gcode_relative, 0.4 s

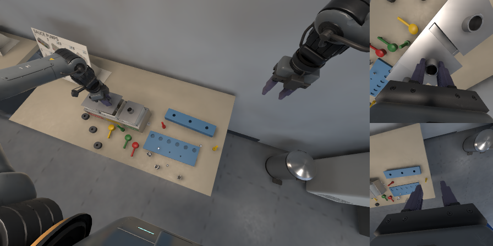R 570 -181 459, 1 0 -100, -2 -100 0, 46. L 452 552 183, 0 0 -100, 83 55 0, 31. Base. Head 19 69. Camera 213 18 868, 34 12 -93, 32 -95 0

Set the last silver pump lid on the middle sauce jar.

T2 G91 G1 X-0.1 Y-0.2 Z-27.7 A0.0 B0.0 C0.0 S22.2
